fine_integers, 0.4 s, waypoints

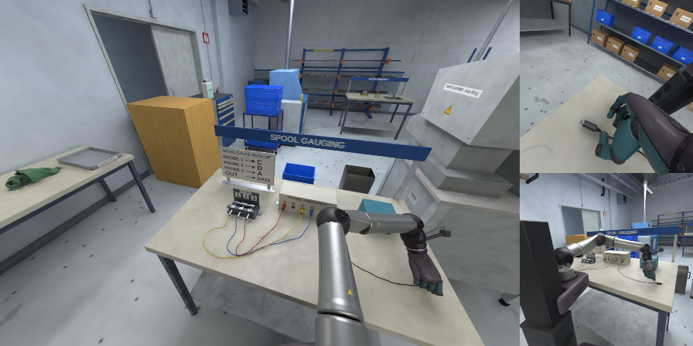R 327 -491 35, -5 -31 -95, -99 13 0, 16, tips 17 25 106, 17 69 108, 6 43 74, -10 40 66, -21 39 59. Base. Camera 32 149 746, 83 -3 -55, -3 -100 0
32726,-49081,3540,19020,-21730,2963,1568,1690,2529,10634,1699,6870,10791,574,4323,7401,-964,3990,6576,-2124,3882,5929,0,0,0

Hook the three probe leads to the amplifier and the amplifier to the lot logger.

32404,-51321,658,18921,-21799,2938,1138,1790,3029,10634,1799,6370,10791,568,4329,7417,-969,3986,6564,-2102,3875,5934,10,0,2
